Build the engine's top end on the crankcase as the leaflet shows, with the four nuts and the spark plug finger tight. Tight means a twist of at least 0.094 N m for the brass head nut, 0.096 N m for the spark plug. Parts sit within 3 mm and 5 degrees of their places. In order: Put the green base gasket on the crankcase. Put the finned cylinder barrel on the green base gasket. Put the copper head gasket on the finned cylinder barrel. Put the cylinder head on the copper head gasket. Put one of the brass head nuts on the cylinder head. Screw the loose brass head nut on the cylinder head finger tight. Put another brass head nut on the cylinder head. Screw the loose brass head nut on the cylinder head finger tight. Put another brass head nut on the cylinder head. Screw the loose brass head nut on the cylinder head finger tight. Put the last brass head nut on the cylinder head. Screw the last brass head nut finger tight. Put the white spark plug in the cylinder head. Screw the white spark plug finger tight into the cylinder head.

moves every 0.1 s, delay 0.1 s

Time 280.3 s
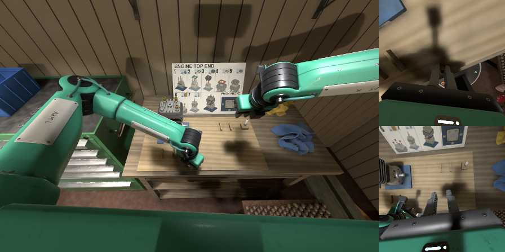C550 R551598344496591541599499513023e634514289 L502659316500600498580499440012e418567335 E502550

L494475506500486500500
L491466511500476500500
L488460516500467500500
Re498501502 L485457520500460500500e476478493
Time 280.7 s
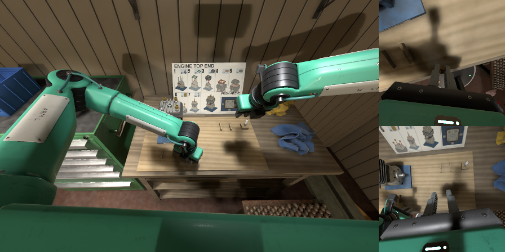C550 R550598343496591541599499513023e634514289 L500650319500600499591499458012e414562334 E502550

L484456521500457500500e475477492
Re499501502 L483456522500456500500e477477491
L483456522500455500500e480477491
L484455522500455500500e482477491
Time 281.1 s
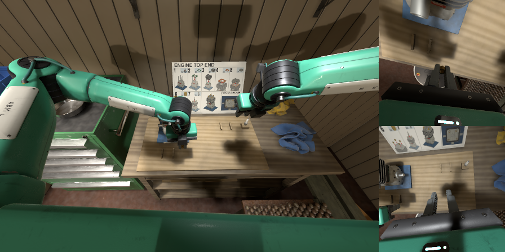C550 R551597343496591541599499513023e634513288 L494631328500600499598500517012e403551331 E502550

L484457521500455500500e483478490
L483456522500456500500
L483456522500456500500
L486459519500460500500
